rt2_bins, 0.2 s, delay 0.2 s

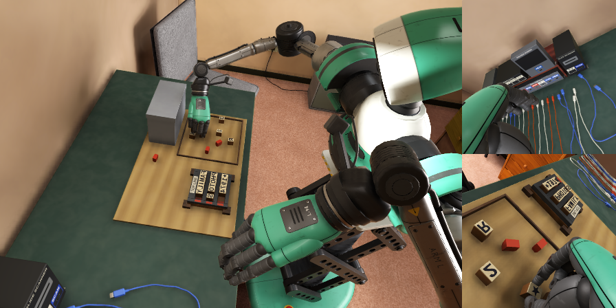R 419 -365 34, 0 0 -100, 9 100 0, 5, tips 15 32 125, 16 61 126, 7 44 74, -10 40 66, -22 39 59. L 438 301 449, 0 0 -100, -100 0 0, 96, tips 15 12 123, 21 -106 124, 4 -106 125, -13 -107 122, -28 -104 102. Base. Camera 583 498 902, -21 -64 -74, -98 18 12

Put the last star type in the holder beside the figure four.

0 124 139 134 128 128 124 255 129 133 126 129 123 126 128 128 126 128 128 126 128 128 126 128 128 128 128 128 128 0 128 128 128 128 128 128 128 128 128 128 128 128 128 128 128 128 128 128
